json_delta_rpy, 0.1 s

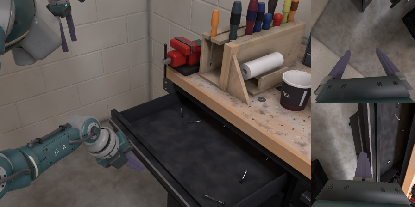R 272 -192 55, 58 3 -82, 80 -21 56, 0. L 299 302 216, 6 -5 -100, -63 -78 0, 80. Camera -11 -708 652, 45 69 -56, 83 -55 -1

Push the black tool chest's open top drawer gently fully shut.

{"right": {"position": {"x": 2.3, "y": 0.5, "z": 0.3}}}
